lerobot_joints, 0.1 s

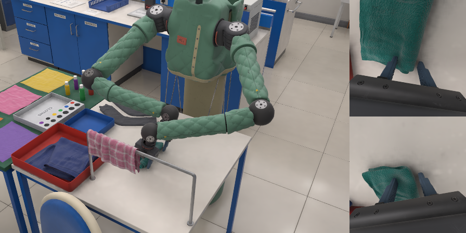R joints 65 17 -92 107 58 -100 90, 611 89 23, 11 -21 -97, 1 98 -21, 52. L joints 72 38 -92 98 81 -69 60, 765 94 23, -3 -20 -98, 0 98 -20, 49. Torso joints 731. Base. Camera 1940 863 1242, -74 -38 -56, -48 87 4
{"right_j1.pos": 65.4, "right_j2.pos": 17.4, "right_j3.pos": -91.5, "right_j4.pos": 107.2, "right_j5.pos": 58.2, "right_j6.pos": -100.5, "right_j7.pos": 90.1, "right_grip.pos": 47, "left_j1.pos": 72.2, "left_j2.pos": 38.0, "left_j3.pos": -92.4, "left_j4.pos": 97.7, "left_j5.pos": 80.9, "left_j6.pos": -69.2, "left_j7.pos": 59.5, "left_grip.pos": 45, "t1.pos": 730.8, "forward.pos": 0.0, "left.pos": 0.0, "turn_left.pos": 0.0}

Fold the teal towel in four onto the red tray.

{"right_j1.pos": 65.3, "right_j2.pos": 17.3, "right_j3.pos": -91.6, "right_j4.pos": 107.0, "right_j5.pos": 58.1, "right_j6.pos": -100.4, "right_j7.pos": 90.1, "right_grip.pos": 47, "left_j1.pos": 72.2, "left_j2.pos": 37.9, "left_j3.pos": -92.5, "left_j4.pos": 97.7, "left_j5.pos": 80.9, "left_j6.pos": -69.1, "left_j7.pos": 59.5, "left_grip.pos": 45, "t1.pos": 731.0, "forward.pos": 0.0, "left.pos": 0.0, "turn_left.pos": 0.0}
